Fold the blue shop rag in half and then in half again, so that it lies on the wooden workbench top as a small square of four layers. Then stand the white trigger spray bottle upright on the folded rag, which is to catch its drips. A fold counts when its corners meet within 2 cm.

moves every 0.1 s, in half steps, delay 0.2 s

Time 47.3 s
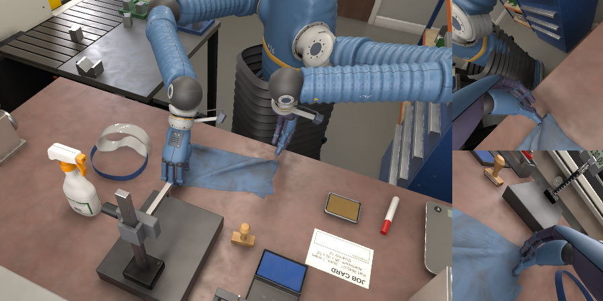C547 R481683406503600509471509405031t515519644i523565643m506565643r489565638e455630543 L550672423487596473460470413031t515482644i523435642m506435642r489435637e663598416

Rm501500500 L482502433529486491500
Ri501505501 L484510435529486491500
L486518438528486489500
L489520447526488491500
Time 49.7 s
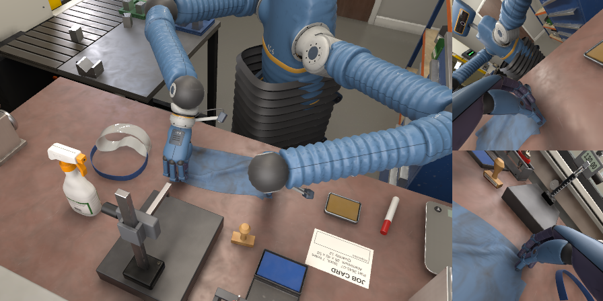C547 R481683406502600504471504404004t514530644i523550642m506548642r489546638e452630546 L541682395503599512477512403029t515479645i523435642m506435642r489435637e647619399

Rt501500500i500496501m500495500 L486502462497500500500t500506500
Rt500499500i500495500m500499499 L487502466
Rt500501500i500498500m500499499 L488504468497500500500t500506499
Rt500508499i499497498m500498498 L491504474496500501500
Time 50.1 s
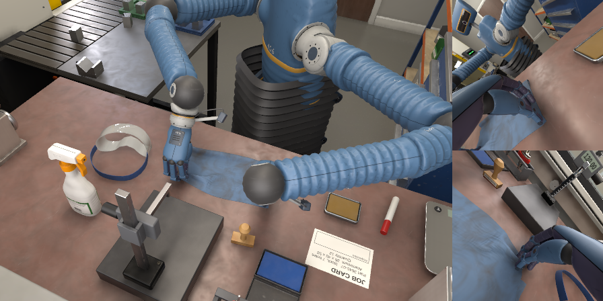C547 R481683406501600504471504404000t515531644i523545643m506544643r489542638e452630546 L538682387502599511477511403029t515480645i523435642m506435642r489435637e643626396

Rt501515499i498495497m500495498 L493504480496500501500
Rt501519498i497493496m500494497 Lt500506499
L500502497
Ri498492496
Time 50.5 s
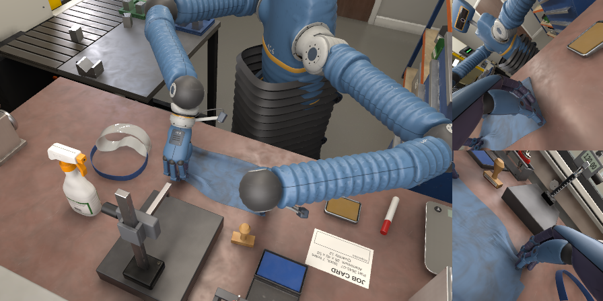C547 R481683406501600504471504404000t515532644i523545642m506545643r489542638e452630546 L536682381502600508477509403030t515481644i523435642m506435642r489435637e640634393

hold
Lt500506499
L503502503497504500500t500507499
L503504503491508502500
L504504505489512502500
L504506505487512503500
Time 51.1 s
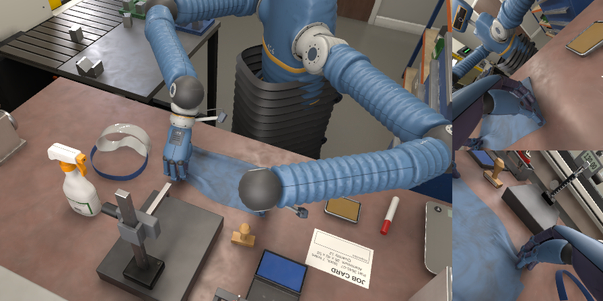C547 R481683406501600504471504404000t515532644i523545642m506545642r489542638e452630546 L536683381502600506475507403031t515481644i523435642m506435642r489435637e640635393

L504504505490508503500
L504504505493504504500
L503504503496502501500
Lt500502500r500501500
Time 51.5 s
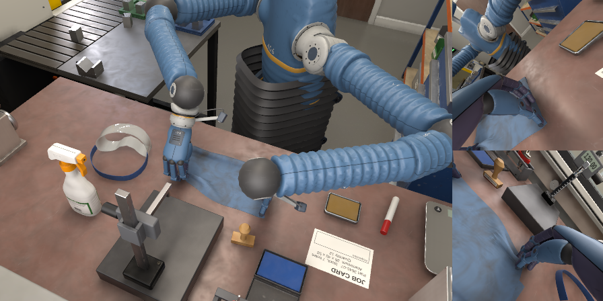C547 R481683406501600504471504404000t515532644i523545642m506545642r489542638e452630546 L536683381499600498469498405033t515483644i523435642m506435642r489435637e641631394

L500502503500502500500t500495501i500502500m500501500r500504500
Lt500489501i500505499m500502500r500505500
Lt500484500i499506498m500503499
Lt500485500
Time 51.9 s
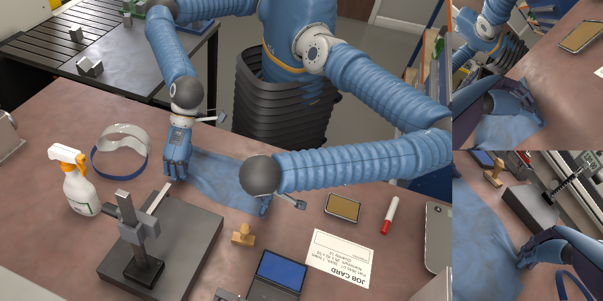C547 R481683406501600504471504404000t515532644i523545642m506545642r489542638e452630546 L536683381498600496468496406032t515483645i523436642m506436642r489438637e642629395

Lt501490501i500503500m500503500r500502500
Lt501495500m500503500r500504500
Lt501492500i500504500m500504500r500504500
L504504507t501487499i499506499m499505499r500503500
